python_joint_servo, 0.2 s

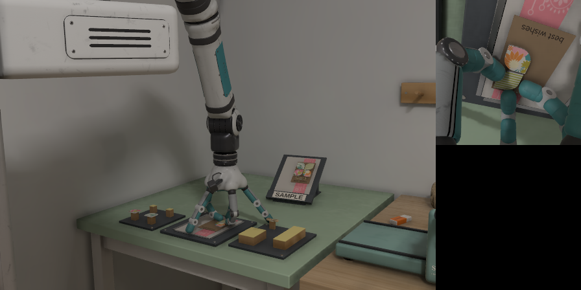R joints -32 80 71 0 29 -38, 558 308 15, 0 0 -100, 35 94 0, 23, tips 0 -19 132, 103 -33 137, 12 16 133, -11 16 133, -103 -34 138. Torso joints 863. Base. Camera -152 -584 404, 60 78 -17, 79 -61 -2
arm.servo_j([-0.552, 1.395, 1.243, 0.007, 0.503, -0.670])
arm.gripper.move(0.023)
arm.move_thumb(0.000, -0.019, 0.132)
arm.move_index(0.103, -0.033, 0.137)
arm.move_middle(0.012, 0.016, 0.133)
arm.move_ring(-0.011, 0.016, 0.133)
arm.move_little(-0.103, -0.034, 0.138)
torso.move(0.863)
base.move(0.000, 0.000, 0.000)

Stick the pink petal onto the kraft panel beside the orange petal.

arm.gripper.move(0.027)
arm.move_thumb(0.000, -0.021, 0.132)
arm.move_index(0.111, -0.036, 0.131)
arm.move_middle(0.013, 0.018, 0.133)
arm.move_ring(-0.012, 0.017, 0.133)
arm.move_little(-0.110, -0.035, 0.132)
